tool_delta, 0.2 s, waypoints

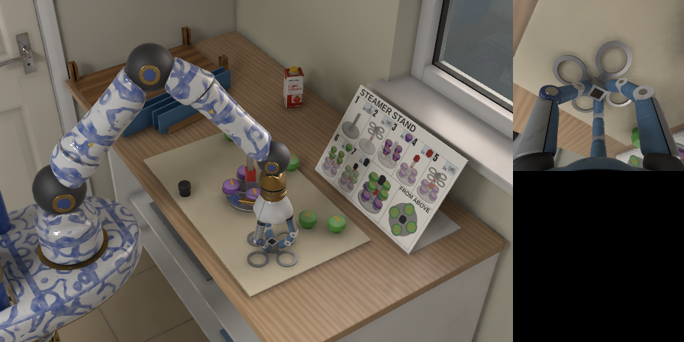R 35 1159 1165, 1 100 0, 70 0 71, 26, tips 0 -21 146, 18 10 146, -18 10 146. Camera 1192, 0 63 78, 100 0 0

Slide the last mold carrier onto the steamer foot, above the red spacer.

R500501492501500499482t500515493i481490490m520489489
